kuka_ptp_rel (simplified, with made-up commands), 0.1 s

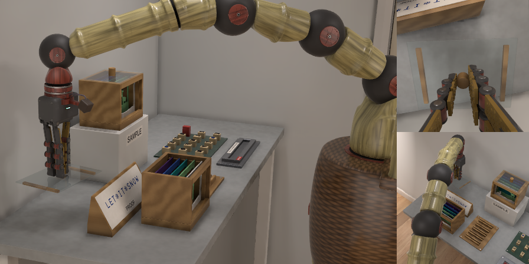R joints -31 58 9 42 0 71 37, 736 430 131, 1 0 -100, 10 100 0, 18. Torso joints 247. Base. Camera -73 1692 663, 33 -90 -28, -94 -35 3

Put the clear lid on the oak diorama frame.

PTP_REL {A1 -0.04, A2 -3.53, A3 1.07, A4 3.04, A5 -0.01, A6 -0.64, A7 -0.46}
GRIP(1.4)
